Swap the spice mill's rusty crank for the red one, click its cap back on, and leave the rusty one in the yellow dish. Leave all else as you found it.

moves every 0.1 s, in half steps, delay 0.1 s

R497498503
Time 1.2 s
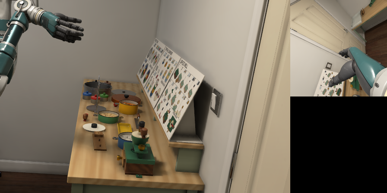C514 R442530596596509526524521405096t515488623i521606624m504606625r487607622l472604602e376583559

hold
Ri501500500r500489501l500498501
Ri502500500m501500500r500458494l502476507
Ri502500500m502500500r502437467l506446496
Rm502500500r503451448l507440468
Rl505463455
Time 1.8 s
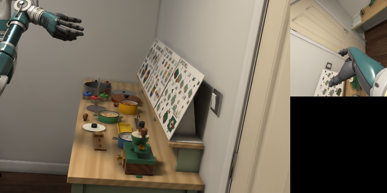C514 R442529596596509526524522405096t515488623i523605624m506606625r489542589l477548596e376583559

Rl501490466
Rl500500486
Ri500498501r500500495l500501494
R501502504497498500500t500506501i500491501m500494500
R506506503493494498500t500511501i500486501m500488500
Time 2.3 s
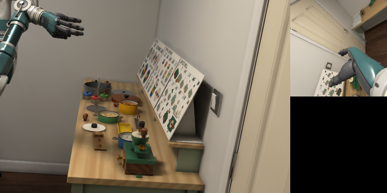C514 R442530596596509527524521405096t515489623i523602625m506605625r490540567l479539560e376584559

R513512505487490498500t500512501i501488500m500488500
R521520505480484496500t500513500i501490500m500488500
R528526507475478496500t500512500i500489500m500488500
R531530507472476496500t500513500i500489500m500488500
R529530508470474497500t500512500i500490500m500488500
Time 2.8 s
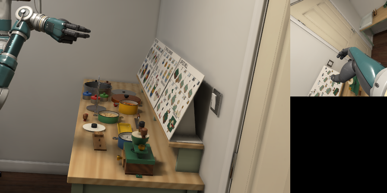C514 R448535598591513540539503408058t515510624i524581626m506584625r490540566l479539560e376598562

R529528508470474497500t500504500i500495500m500495500
R528528507472476496500t500503500i500497500m500495500
R528530507470476495500t500503500
R528532507470474495500i500497500l500500499
R528532507472474496500t501510499i499494499m500495499r500500498l500500498
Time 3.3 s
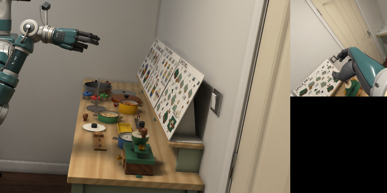C514 R456544600580523555559479422043t515518624i524575626m506576625r490540566l479539560e374612566

R529530508472476496500t500502500i500499500m500499500r500501500l501500500e483526508
R529530508469476496500t500499500i500502500m500501500
R527530508469476496500r500500501l500500501
R527530508472474496500
R528530510472474496500t500499500
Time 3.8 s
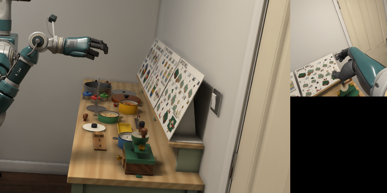C514 R463553602568537564573459446041t515519624i524575625m506575625r490540566l479539560e371616567

R528532510472476496500
R527530508470476497500
R527530508469476496500
R528530510470474495500
R528532510472474496500
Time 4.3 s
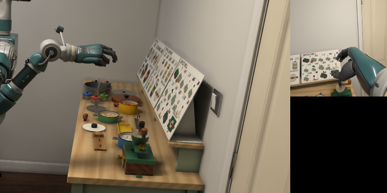C514 R471562603554552566581446476041t515519624i524575625m506576625r490540566l478539560e372613566

R526530511470476497500
R526530511469476496500
R526530511470476495500
R525530509472476496500
R526530511472474496500
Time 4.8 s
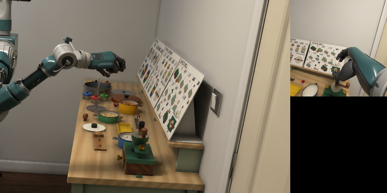C514 R478571605541568561581442510041t515519624i524575625m506576625r490540566l478539560e376605564

R526530511469474496500
R528530512469476496500
R526528514470476495500
R525528512472476496500
R524528508473478498500
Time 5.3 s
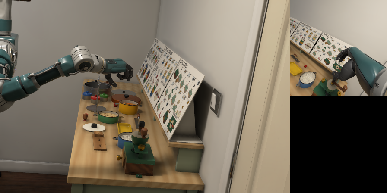C514 R486580608531581550573447543041t515519624i524575625m506576625r490540566l478539560e382591562

R524530508473478498500
R528532512472476496500
R528532515472474496500
R528530515472474496500
R526530514470476495500
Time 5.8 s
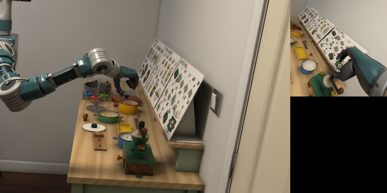C514 R493589609524591534559459569041t515519624i524575625m506576625r490540566l478539560e398593570

R526528514469476496500
R526528514469476496500
R528528515470476497500
R529530514472476496500
R529528514472474496500
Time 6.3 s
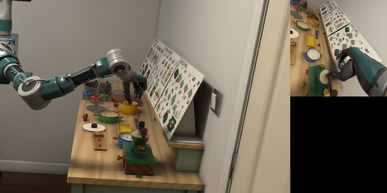C514 R501597612521597514540478589041t515519624i524575625m506576625r490540566l478539560e412592581

R528528515472476496500
R528526515472476496500
R522522512475480496500
R514512509482486498500
R505506506490492498500
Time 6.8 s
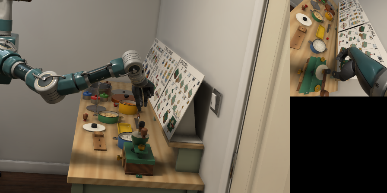C514 R508604614523597497521498598041t515519624i524575625m506576625r490540566l478539560e421587591

hold
R499500501
hold
hold
hold
hold
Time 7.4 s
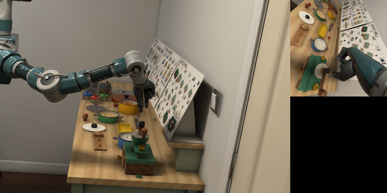C514 R509604614523597496520500598041t515519624i524575625m506576625r490540566l478539560e421587592

hold
R493498504
hold
hold
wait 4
R497508497
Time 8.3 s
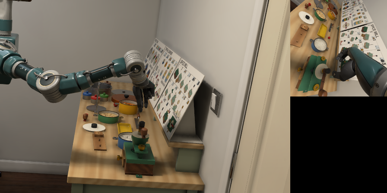C514 R509604614523597496520500598041t515519624i524575625m506576625r490540566l478539560e421587591

R499520493
R503540486497500500500
R505554482
R502556485
R499548490
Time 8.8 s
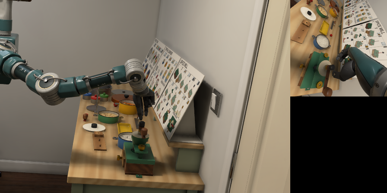C514 R510615610523597495520501598041t515519624i524575625m506576625r490540566l478539560e420591591

R497532497
R497518500
R497506503
hold
hold
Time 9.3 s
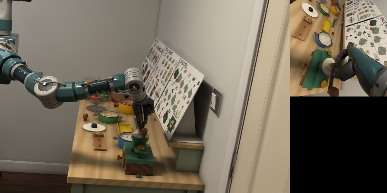C514 R510620610523597495520501598041t515519624i524575625m506576625r490540566l478539560e419593591

hold
Rt500505500i500495500m500495500
hold
Rt500505500i500495500m500495500
Rt500504500i500495500m500495500
Rt500503500i500495500m500495500
Rt500504500i500495500m500495500
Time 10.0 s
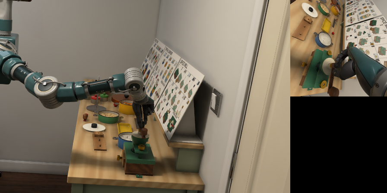C514 R510620610523597495520501598028t515525624i524568625m506568625r490540566l478539560e419593591

Rt500504500i500495500m500495500
Rt500504500i500495500m500495500
Rt499504500i500494500m500495500
Rt499501500i500494500m500495500
Rt500507498i499497498m500497498
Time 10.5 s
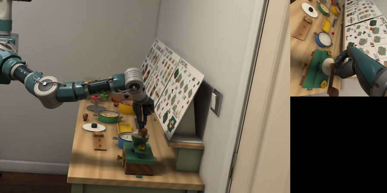C514 R510620610523597495520501598017t515529625i524561626m506561626r490540566l478539560e419593591

Rt502520493i498492496m500493495r500500497l501501498
Rt504532487i498487494m499488493
Rt504532486i498485494m499486493r500500497l501500497
Ri497484494m499485493r500500497l500500498
Rm500485493r500500497l500500498
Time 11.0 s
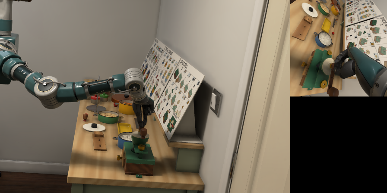C514 R510620610523597495520501598013t516532623i525560625m505561624r490540563l479539557e419593591

Rr500500497l500500498
Rr500500497l500501498
hold
Ri497483493r500501497l500501498
hold
hold
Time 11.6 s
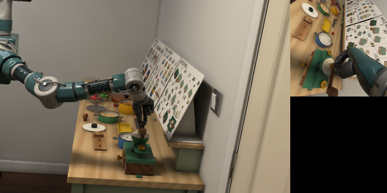C514 R510620610523597495520501598013t516533623i524560625m505561625r491541557l479541553e419593591

R496496501t502529487r499501499l500501498
hold
hold
Rr500502499
R497494503
R497490503
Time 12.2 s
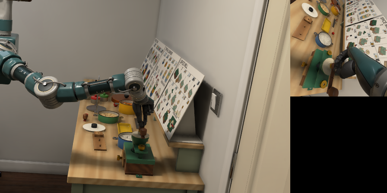C514 R510620610523597495520501598013t516532623i524560625m505561625r490542556l478542551e419593591

R497486503
R494484503
R494484503
R494482503
R496490501
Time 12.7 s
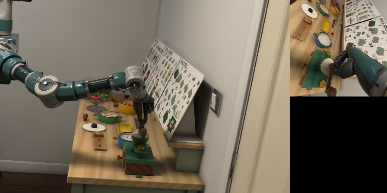C514 R510617610524597495520501598013t515533623i524560625m506561625r490543556l478542551e420592591

R499492501
R499490501
R497486503
R494482503
R494478503
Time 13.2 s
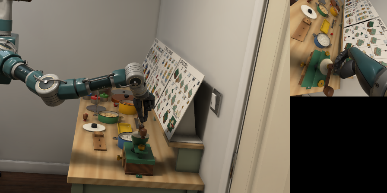C514 R510614610523597495520501598013t515533623i524560625m506561625r490543556l478542551e421590591

R496482501
R497490503
hold
hold
hold
